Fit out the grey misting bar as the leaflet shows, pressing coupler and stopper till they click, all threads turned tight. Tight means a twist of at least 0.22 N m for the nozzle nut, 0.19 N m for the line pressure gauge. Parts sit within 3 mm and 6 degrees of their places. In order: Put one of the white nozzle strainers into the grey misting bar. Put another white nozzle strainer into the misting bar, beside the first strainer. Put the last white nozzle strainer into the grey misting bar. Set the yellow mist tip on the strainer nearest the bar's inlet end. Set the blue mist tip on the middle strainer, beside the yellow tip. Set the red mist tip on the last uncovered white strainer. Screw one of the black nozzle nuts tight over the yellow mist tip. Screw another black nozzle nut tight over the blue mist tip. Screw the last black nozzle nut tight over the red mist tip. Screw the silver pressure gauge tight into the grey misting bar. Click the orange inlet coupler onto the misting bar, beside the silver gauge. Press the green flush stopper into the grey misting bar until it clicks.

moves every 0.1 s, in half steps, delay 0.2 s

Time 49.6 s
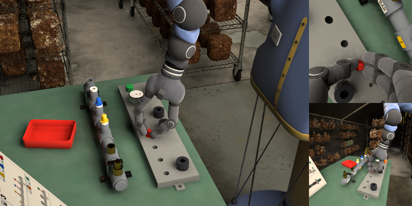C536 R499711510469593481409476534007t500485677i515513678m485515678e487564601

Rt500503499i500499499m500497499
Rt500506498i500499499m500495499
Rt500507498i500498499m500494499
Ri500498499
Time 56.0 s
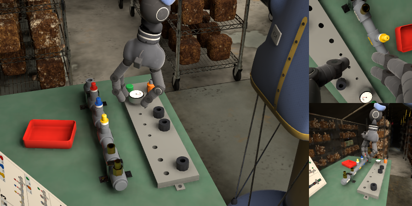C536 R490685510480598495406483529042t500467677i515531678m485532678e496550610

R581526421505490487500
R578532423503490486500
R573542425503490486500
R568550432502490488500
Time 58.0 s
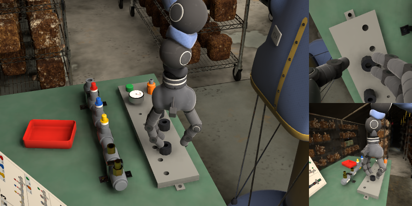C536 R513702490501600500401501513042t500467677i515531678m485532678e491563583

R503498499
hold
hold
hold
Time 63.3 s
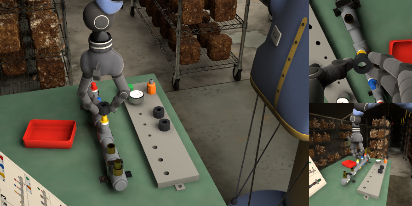C536 R468687505500600500401500513024t500477676i515523678m485523678e491557606

R503510499e496504492
R503518499
R503522499
R503524499
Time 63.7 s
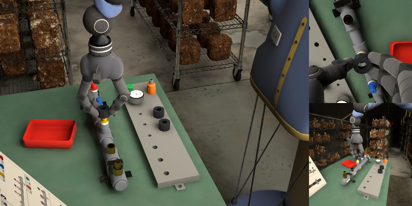C536 R468689505500600500401500513024t500477676i515523678m485523678e490558604

R503522499
R503520499
R503514499
R503506499
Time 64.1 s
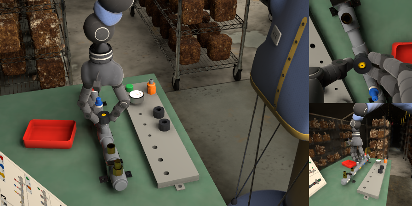C536 R468695505500600500401500513024t500477676i515523678m485523678e488561603

hold
hold
R503498499500540500500
R501498496501582498500
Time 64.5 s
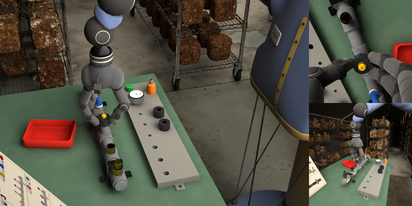C536 R468696505500600500401500513024t500477676i515523678m485523678e488562603

R501498496499600497500
R501498496498600499500e479534509
R501500496500600500500
R499498497501600498500
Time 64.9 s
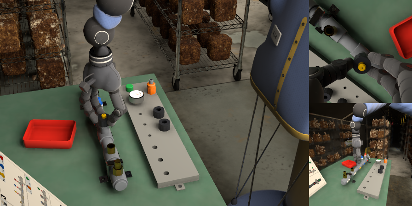C536 R467696504500600500430500571024t500477676i515523678m485523678e484568605

R499498497499600497500
R499498497498600499500e481534512
R500498500500602500500
R500498500500602500500
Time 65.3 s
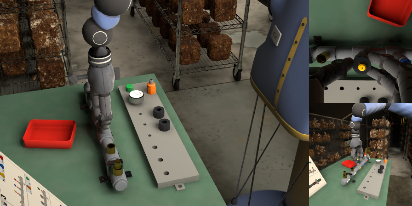C536 R467696504500600500486500599024t500477676i515523678m485523678e480573607

R498498499498602499500e483532511
R500498500498600499500
R499498502500602500500
R499498502500600500500
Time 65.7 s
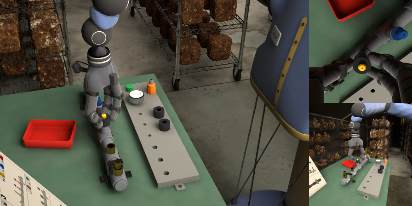C536 R466696504501600499558500582024t500476676i515523677m485523678e477579608

R499498502500600500500e489526507
R501498503500600500500
R501498503500600500500
R501498503500600500500e489526507
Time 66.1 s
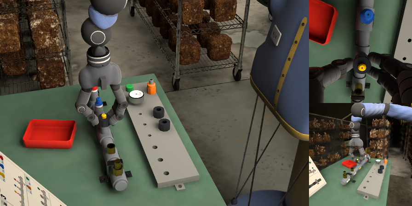C536 R466696504500600499598500522024t500477676i515523677m485523678e474585610

R503498503500598500500
R503498503500596500500e495512502
R503498503500594500500e505488498
R504498501502590501500
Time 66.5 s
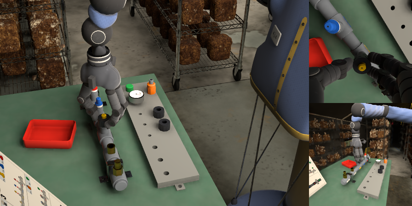C536 R466696505500600499587499451024t500477676i515523677m485523678e472590612

R504498501500590500500e498508499
R504498501500588500500
R504498501500588500500e505488498
R504498501500592500500e506484496
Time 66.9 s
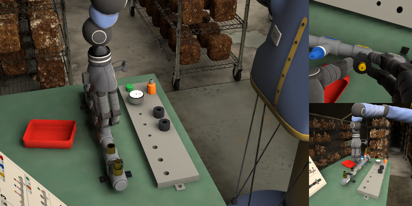C536 R467696505500600499531499405024t500477676i515523678m485523678e472591612

R506498500500594500500
R504498500501594498500e492520499
R504498500501590498500e502494494
R505498498500590500500e507484494
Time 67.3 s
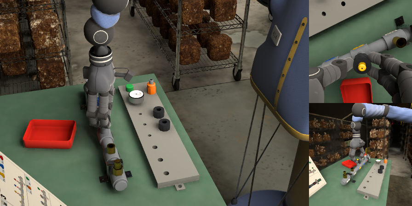C536 R467696505500600499472499404024t500477676i515523678m485523678e473589612

R505498498500594500500
R505498498500590500500e493520497
R503498499501556498500
hold
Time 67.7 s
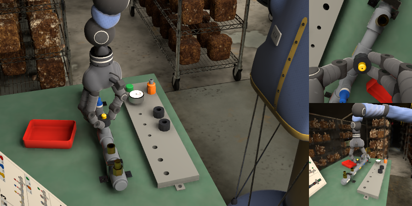C536 R467697505500600500418499443024t500477676i515523678m485523678e473589611

hold
R503498499500500500500t500524490m500479492
R503498499500504500500t500512496i500490497m500490497e503490497
R503498499500506500500t500499500i500500501m500500501e507482498
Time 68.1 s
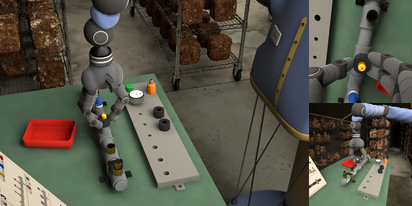C536 R467697505500600500409500458024t500477676i515523678m485523678e472591611

R504498500502490501500t500499500i500502500m500502500
R504498501502468501500t500498500i500503500m500503500
R502500501500438500500t500497499i500503499m500503499
R502498501500416500500t500495500i500503500m500504500e508482501
